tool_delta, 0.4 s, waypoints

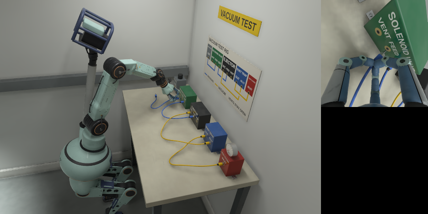R 132 861 1427, 58 81 11, 56 -30 -77, 1, tips 0 -9 133, 6 3 129, -8 7 134. Base. Camera 911, 1 55 84, 100 -2 0

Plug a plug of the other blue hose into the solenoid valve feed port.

R507503506499498502499t500508494i496498498m511491491 B500500500
